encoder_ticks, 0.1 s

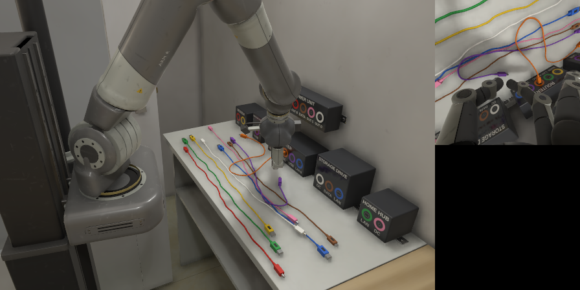R joints 30 27 46 124 -16 29 -63, 530 155 106, 16 30 -94, 26 91 33, 5, tips 0 -21 174, 30 119 162, 0 8 175, -30 120 161. Torso joints 702. Camera 123 -699 648, 22 85 -47, 97 -25 0
2393,2350,2571,3457,1869,2373,1328,5,0,-21,174,30,119,162,0,8,175,-30,120,161,702

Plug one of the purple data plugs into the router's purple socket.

2420,2376,2600,3447,1826,2385,1229,8,0,-20,175,30,122,159,0,18,178,-30,125,157,702
